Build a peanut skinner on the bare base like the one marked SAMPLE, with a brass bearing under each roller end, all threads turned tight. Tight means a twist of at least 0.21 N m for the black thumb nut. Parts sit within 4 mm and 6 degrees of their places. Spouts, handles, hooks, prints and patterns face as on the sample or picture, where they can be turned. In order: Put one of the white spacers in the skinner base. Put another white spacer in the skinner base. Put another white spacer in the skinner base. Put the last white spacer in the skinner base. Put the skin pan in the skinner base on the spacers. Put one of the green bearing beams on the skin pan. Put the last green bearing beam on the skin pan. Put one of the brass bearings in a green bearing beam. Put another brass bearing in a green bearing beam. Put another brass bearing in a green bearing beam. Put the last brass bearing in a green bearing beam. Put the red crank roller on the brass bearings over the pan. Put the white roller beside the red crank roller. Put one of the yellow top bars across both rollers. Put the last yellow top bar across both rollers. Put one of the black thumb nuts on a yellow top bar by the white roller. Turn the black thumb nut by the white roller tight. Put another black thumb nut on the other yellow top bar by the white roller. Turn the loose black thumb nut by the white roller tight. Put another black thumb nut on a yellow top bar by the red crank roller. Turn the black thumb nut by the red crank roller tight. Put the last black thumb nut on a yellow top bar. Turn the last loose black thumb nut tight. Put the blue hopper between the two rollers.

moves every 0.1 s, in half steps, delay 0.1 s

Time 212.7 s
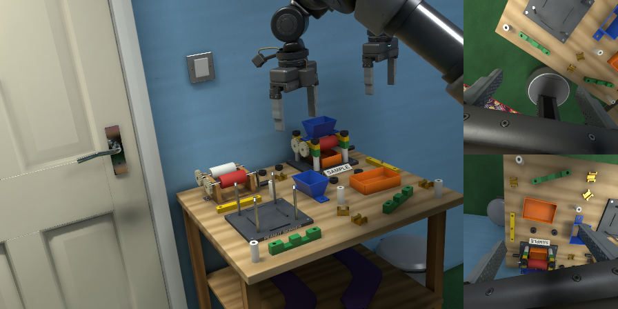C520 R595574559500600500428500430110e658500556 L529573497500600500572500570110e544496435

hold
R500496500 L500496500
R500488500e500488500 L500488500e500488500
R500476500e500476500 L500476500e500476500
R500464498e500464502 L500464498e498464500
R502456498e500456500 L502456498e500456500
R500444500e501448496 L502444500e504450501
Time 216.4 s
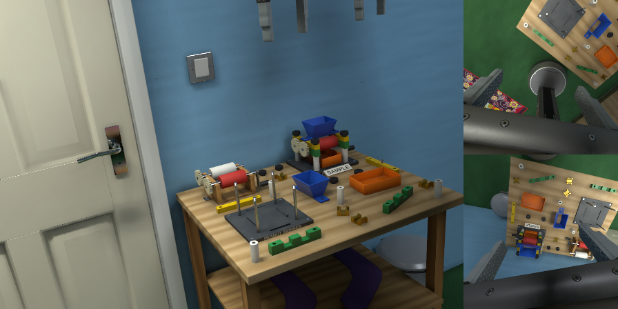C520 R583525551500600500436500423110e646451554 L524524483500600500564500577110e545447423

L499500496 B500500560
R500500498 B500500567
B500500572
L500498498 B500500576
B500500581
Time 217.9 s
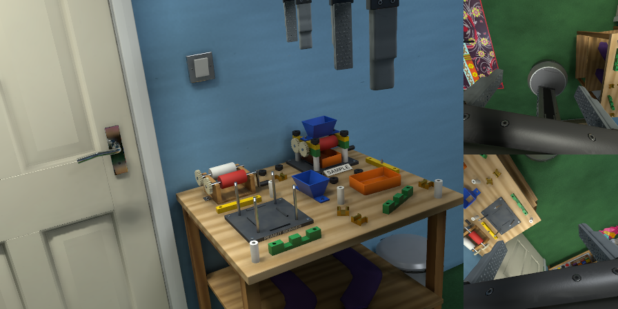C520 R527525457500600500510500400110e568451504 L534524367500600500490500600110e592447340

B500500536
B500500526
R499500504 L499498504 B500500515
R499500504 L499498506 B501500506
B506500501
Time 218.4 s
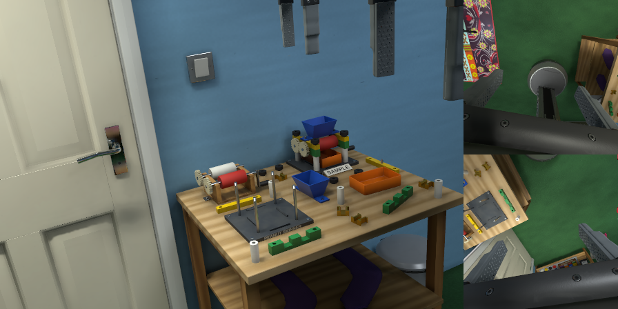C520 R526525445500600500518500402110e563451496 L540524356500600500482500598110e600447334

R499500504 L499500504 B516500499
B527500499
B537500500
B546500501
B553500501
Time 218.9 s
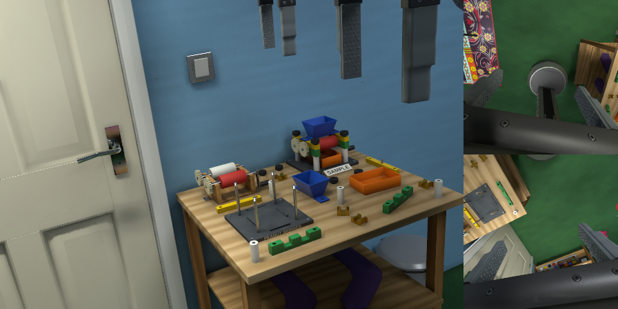C520 R508525442500600500518500402110e548451493 L522524353500600500482500598110e585447332

B558500500
B561500500
B564500500
B564500501
B561500501
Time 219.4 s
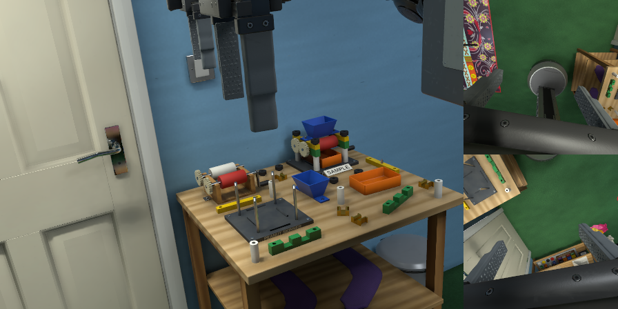C520 R475525436500600500518500402110e516451487 L490524347500600500482500598110e553447326

B558500501
B550500500
B543500500
B534500500
B525500500
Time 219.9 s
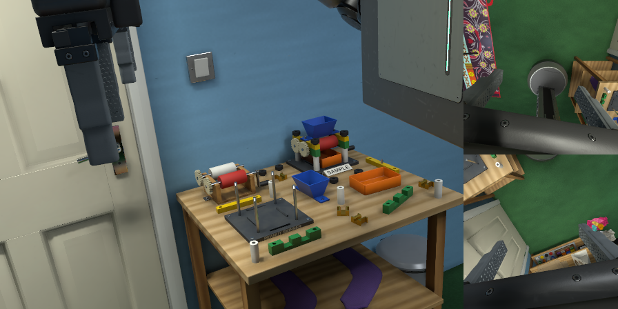C520 R452526432500600500518500402110e491451482 L466524342500600500482500598110e528447321

B514500500
B504500499
B500500492
B499500482
B500500471
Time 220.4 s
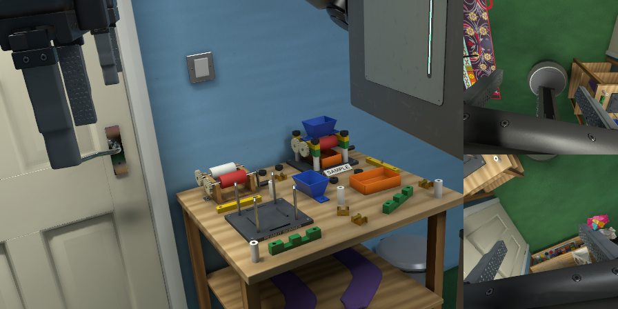C520 R451525435500600500515500401110e489451484 L463524346500600500485500599110e522447322

R497502505 L495500505 B500500462
B500500454
R497502505 B500500446
L502498502 B500500438
L505498503 B500500431
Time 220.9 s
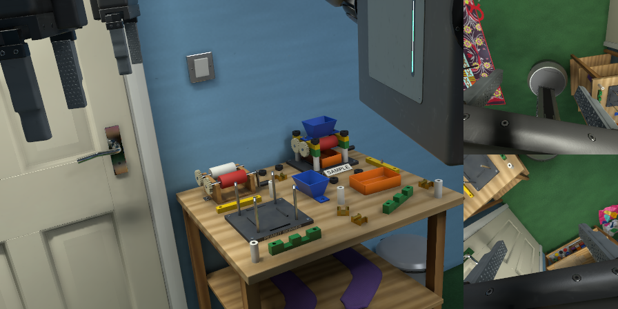C520 R455525463500600500496500400110e501451502 L449524373500600500504500600110e505447336

B500500426
R501500504 L501500504 B500500423
B500500420
B500500418
L502498500 B500500418
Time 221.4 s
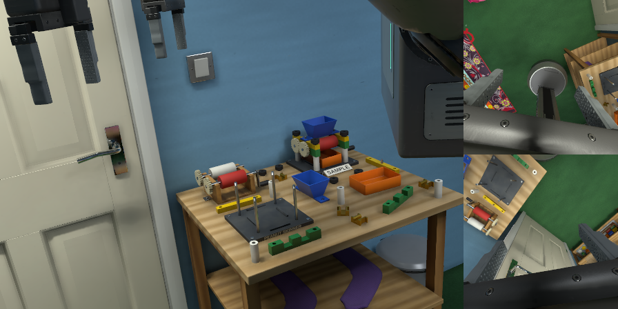C520 R470526497500600500470500405110e527451524 L441524412500600500530500595110e484447364

B500500417
B500500421
R502498498 B500500423
L500500498 B500500429
B500500436
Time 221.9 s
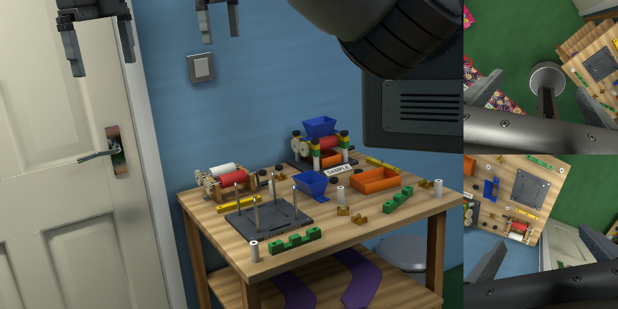C520 R497525529500600500444500417110e559451538 L444524455500600500556500583110e471447397

B500500442
R499498496 B500500449
B500500457
R498500498 L499500496 B500500467
B500500476
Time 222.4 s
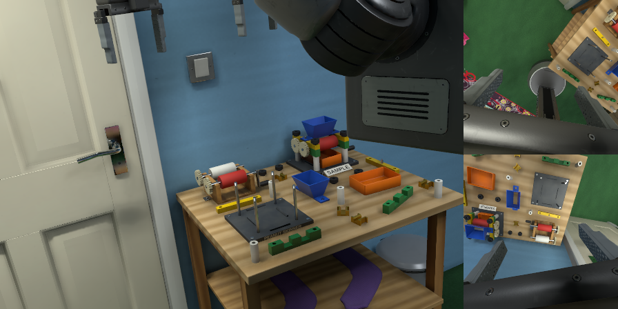C520 R517525543500600500430500428110e580451542 L452524480500600500570500571110e469447419

R496500497 B500500486
L497500495
hold
R498500498
hold
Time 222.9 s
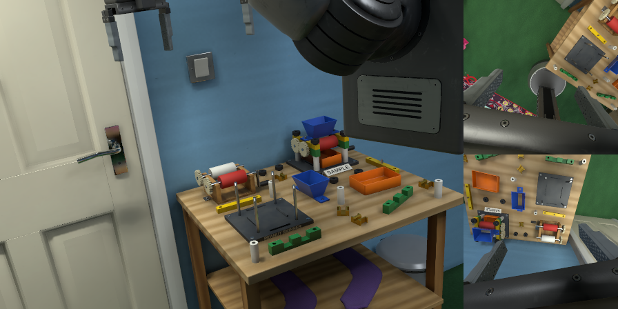C520 R520525544500600500428500430110e582451542 L453524483500600500572500570110e468447421

hold
hold
R498514508500500500460e500502500
R497532516500500500460e497506504
R495566525500500500460e492526519
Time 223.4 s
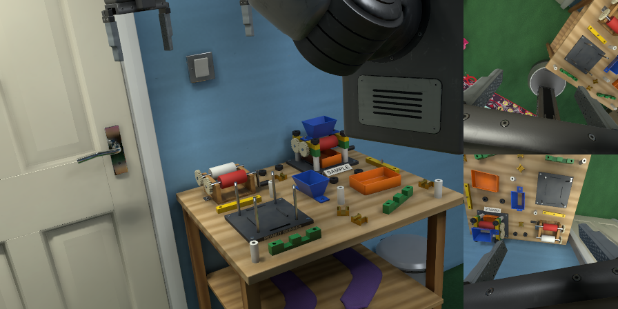C520 R519529547500600500428500430089e582452542 L453524483500600500572500570110e468447421

R493592531500500500460e488550536
R495614536500500500460e484572548
R494618538
R495620536
R493618531
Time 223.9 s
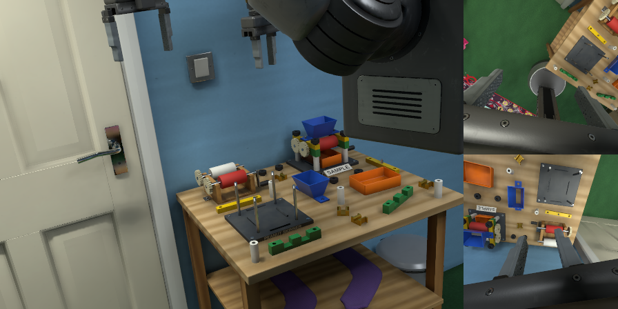C520 R518554554501600500429500430042e578468551 L453524483500600500572500570110e468447421

R494618529
R494620527e483596531
R494618527e484600527
R496620528e483604521
R494620527e485600513
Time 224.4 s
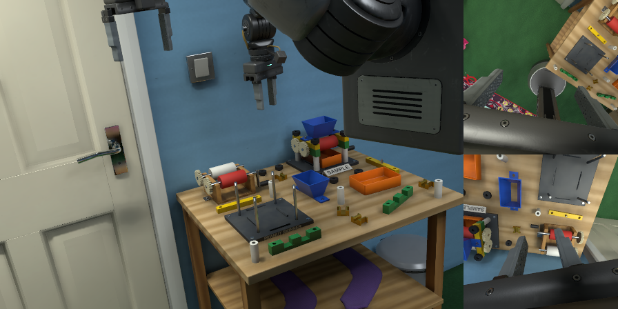C520 R516587562501600500428500430042e573491558 L453524483500600500572500570110e468447421

R495620523
R496620520
R496620518e483598492
R497622516
R497618514
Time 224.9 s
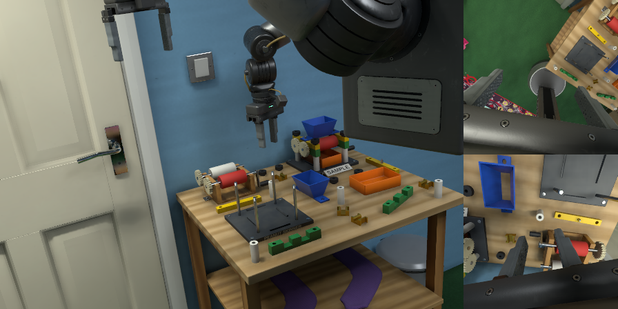C520 R515617567501600500428500430042e568515557 L453524483500600500572500570110e468447421

R498604510
R497588504
R498564500
R498544498
R500522500
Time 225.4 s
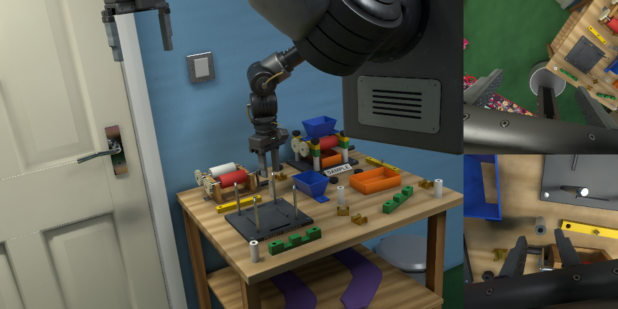C520 R515635568500600500428500430042e564531551 L453524483500600500572500570110e468447421

hold
hold
hold
R502514500
R502530498
R502538498
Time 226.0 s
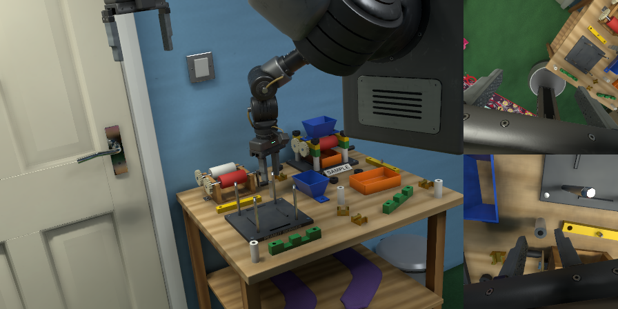C520 R515638568500600500429500430042e564534550 L453524483500600500572500570110e468447421

R500532500
R500524500
R500514498
hold
hold
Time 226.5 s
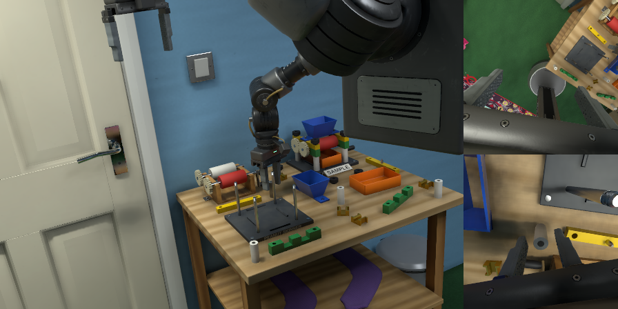C520 R515643567500600500429500430042e562539547 L453524483500600500572500570110e468447421

hold
R500500502500500500468
hold
hold
hold
hold
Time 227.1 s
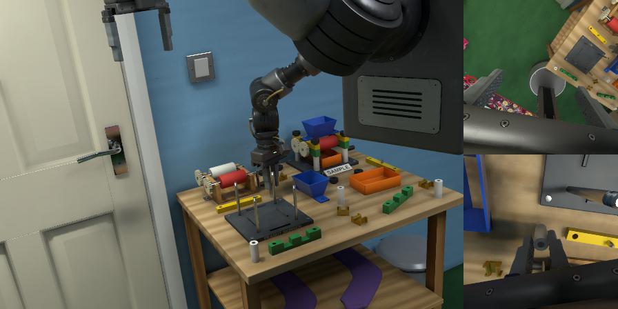C520 R515643568500600500429500430019e562539547 L453524483500600500572500570110e468447421

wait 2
R500496500
R500492498
R500478500
R500460498
R501432496
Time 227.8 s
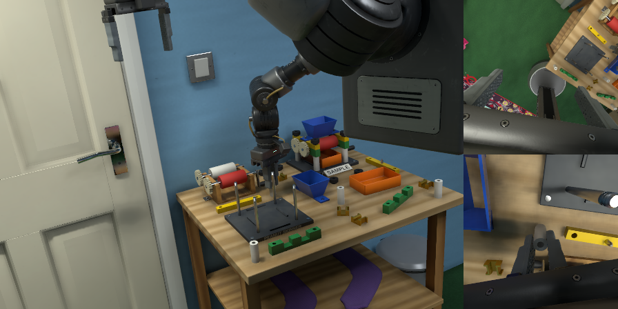C520 R515640568500600500428500430018e564535549 L453524483500600500572500570110e468447421

R500410490
R501396478
R500396463
R499406447
R499424436
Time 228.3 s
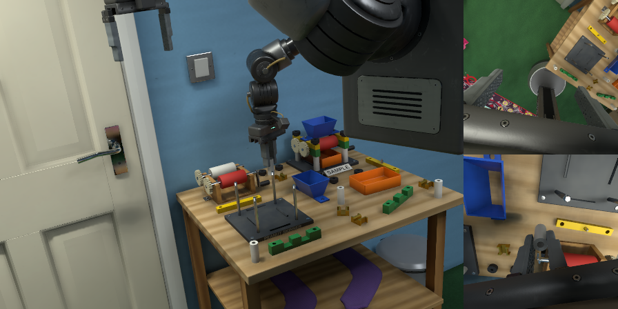C520 R515618562500600500428500430018e569519558 L453524483500600500572500570110e468447421

R500454433
R499480438
R500506459
R500518480
R501516494
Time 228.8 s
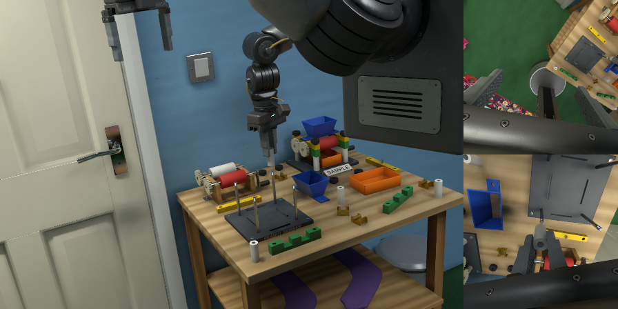C520 R515611549500600500428500430018e569517558 L453524483500600500572500570110e468447421

hold
R500500500
hold
hold
R500502498
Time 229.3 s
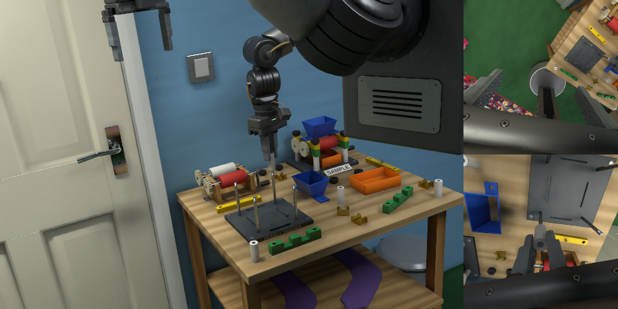C520 R515612549500600500428500430018e569518558 L453524483500600500572500570110e468447421

R502506498
R502510498e500498498
R502512500
R500512500
R500512500
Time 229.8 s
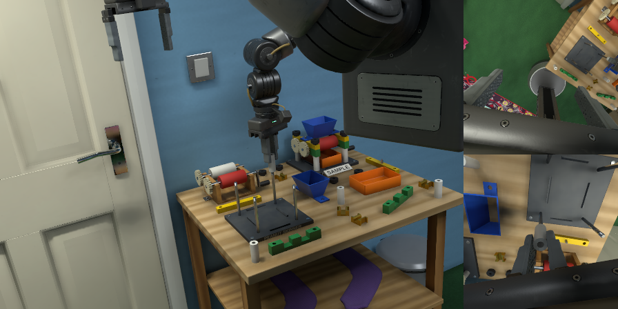C520 R515615548500600500429500430018e569518557 L453524483500600500572500570110e468447421

R500508500
hold
hold
hold
R500520500
R500546500
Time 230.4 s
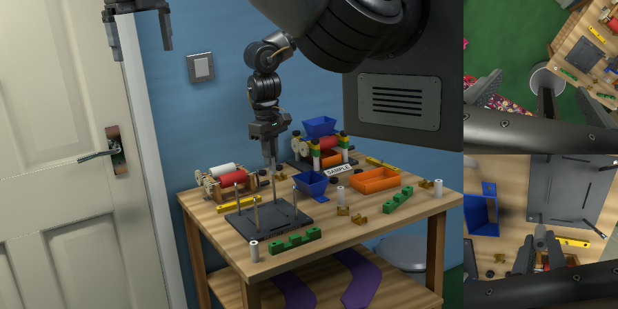C520 R515616549500600500429500430018e569520557 L453524483500600500572500570110e468447421

R500572498
R500584500
R500582500
R500570500
R500550500
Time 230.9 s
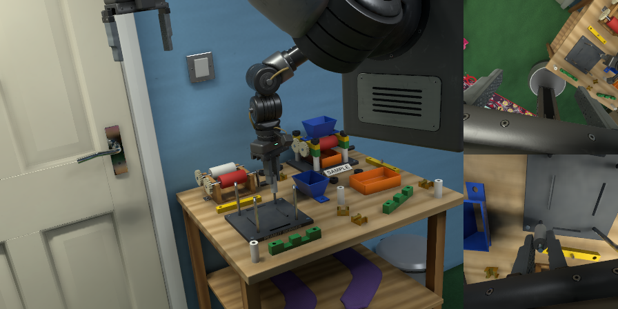C520 R515634549501600500429500430018e566533552 L453524483500600500572500570110e468447421

R500534498
R500518500
hold
hold
hold
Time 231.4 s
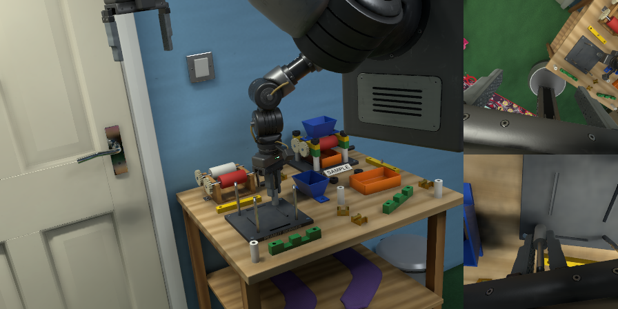C520 R515640549500600500429500430018e566536550 L453524483500600500572500570110e468447421

R500500500500500500524
hold
hold
hold
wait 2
R500486498e500484508
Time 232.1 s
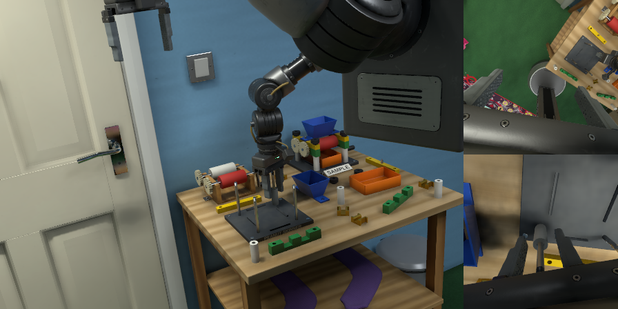C520 R515640549500600500429500430042e566536550 L453524483500600500572500570110e468447421

R500464498e505470515
R504436499496500497500e506452522
R511408498489502492500
R528396496484500486500
R550396494483500482500
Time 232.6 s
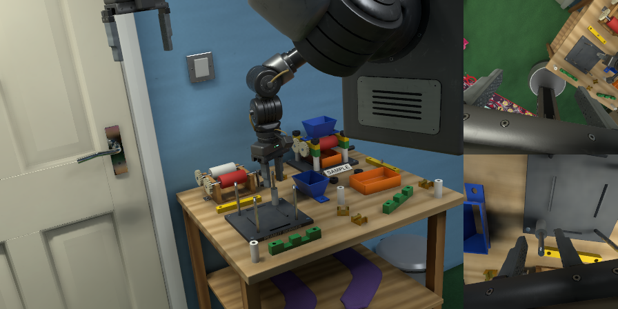C520 R517624548504600495428499430042e567525555 L453524483500600500572500570110e468447421

R577420492481500482500
R602454491479500481500e559466541
R621492491479500481500e563476540
R622524491480500479500e555500530
R615546489482500480500
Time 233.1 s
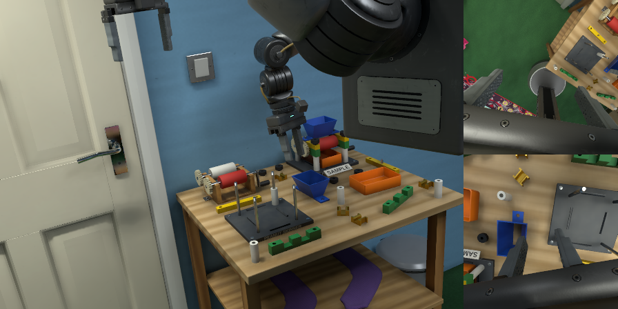C520 R538614546518597481428500430042e580517565 L453524483500600500572500570110e468447421

R604562489481500482500
R586566492483500484500
R569566494484500486500
R544556495488500489500
R525544497493500492500
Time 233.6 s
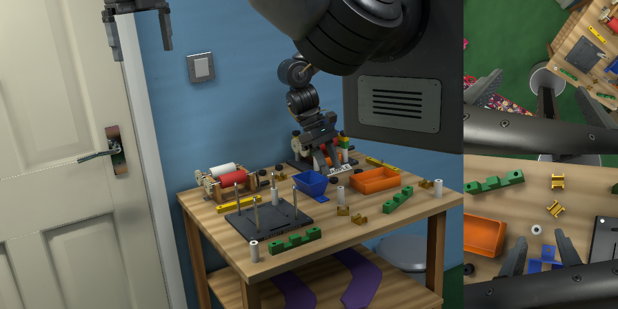C520 R560629545531590468428499430042e587529566 L453524483500600500572500570110e468447421

R509528498497500495500
R502514498
hold
hold
hold
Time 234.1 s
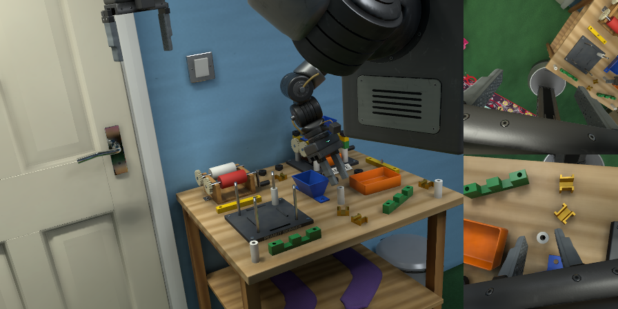C520 R562634544533588466428500430042e586532565 L453524483500600500572500570110e468447421

R498514500
R496530499
R498540498
R500538498
R500528500
